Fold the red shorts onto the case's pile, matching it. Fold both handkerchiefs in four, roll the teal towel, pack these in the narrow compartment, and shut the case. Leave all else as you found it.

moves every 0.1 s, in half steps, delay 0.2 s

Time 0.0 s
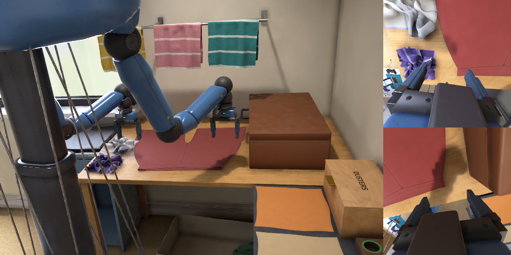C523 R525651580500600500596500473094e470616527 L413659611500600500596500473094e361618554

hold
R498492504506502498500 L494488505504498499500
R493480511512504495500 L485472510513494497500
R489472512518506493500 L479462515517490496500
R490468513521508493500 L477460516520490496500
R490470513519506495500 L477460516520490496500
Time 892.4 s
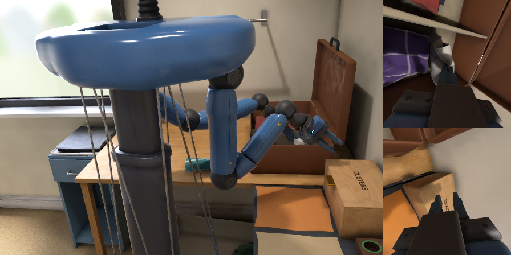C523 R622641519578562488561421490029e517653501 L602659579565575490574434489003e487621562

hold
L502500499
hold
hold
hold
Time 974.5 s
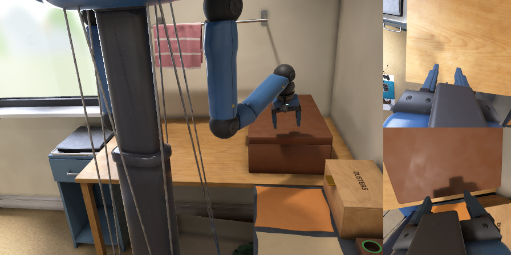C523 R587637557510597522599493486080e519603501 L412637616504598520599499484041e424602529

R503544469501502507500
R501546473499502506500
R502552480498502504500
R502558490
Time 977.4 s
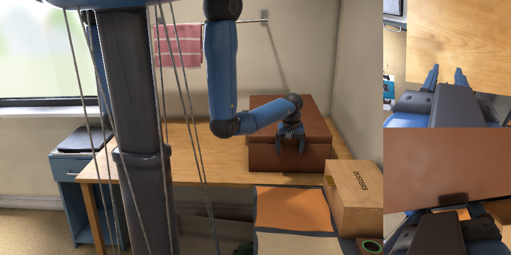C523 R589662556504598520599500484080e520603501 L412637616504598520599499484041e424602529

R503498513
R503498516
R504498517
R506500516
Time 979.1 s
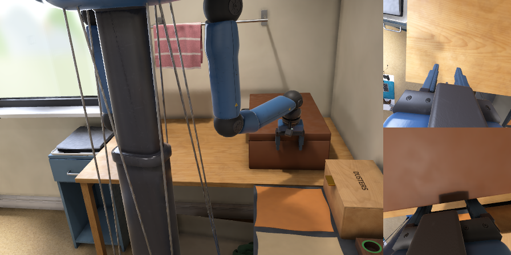C523 R590660560503598521599500485080e522603503 L412637616504598520599499484041e424602529

R498472478502500499500 L499500498500500500536
R498464486500500497500 L499500498500500500533
R499460493500500497500
R500458497500500497500
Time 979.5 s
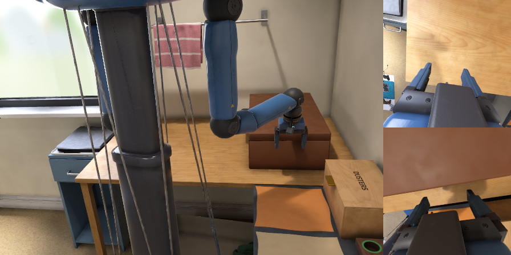C523 R589655556504598521599499485094e519603501 L411637616504598520599499484090e424602529

R500456497500500497500
R502454499502500496500
R503454497502500496500 L500498500
R503456497501500494500
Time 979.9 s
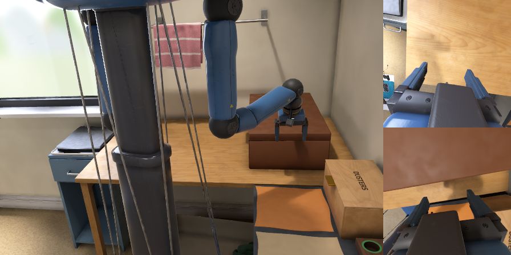C523 R589643555507597522599496485094e519603501 L412637616504598520599499484094e424602529

R504456499502498493500
R506456501504498492500
R507454502505500491500
R508454504505500488500
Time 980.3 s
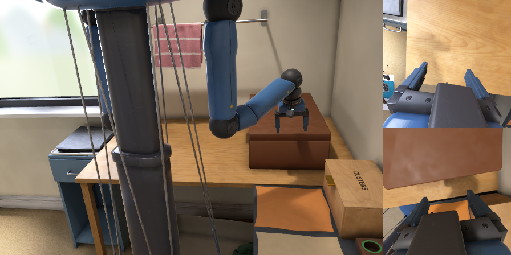C523 R590635555512596524599492485094e519603501 L412637616504598520599499484094e424602529

R507456502505500488500 L500500500
R507458502507498489500
R506474501
R503492500500500497500
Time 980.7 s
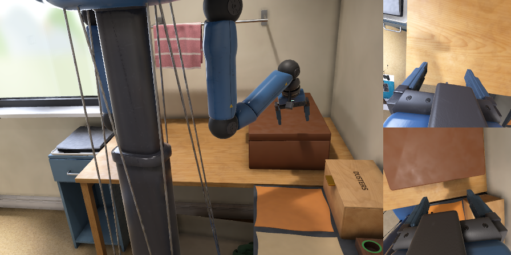C523 R592625555520594529598484485094e518603501 L412637616504598520599499484094e424602529

hold
hold
hold
hold
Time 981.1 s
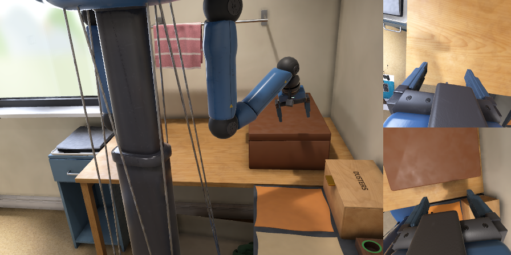C523 R592624556521593529597483485094e518603501 L412637616504598520599499484094e424602529

hold
hold
hold
hold
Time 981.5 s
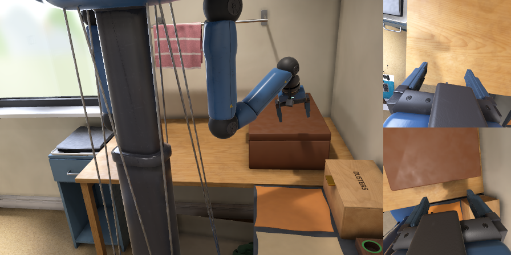C523 R592624556521593529597483485094e518603501 L412637616504598520599499484094e424602529

hold
hold
hold
hold
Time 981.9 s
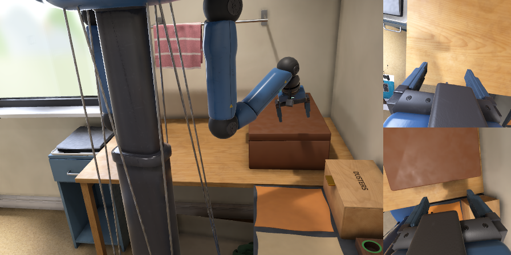C523 R592624556521593529597483485094e518603501 L412637616504598520599499484094e424602529

done
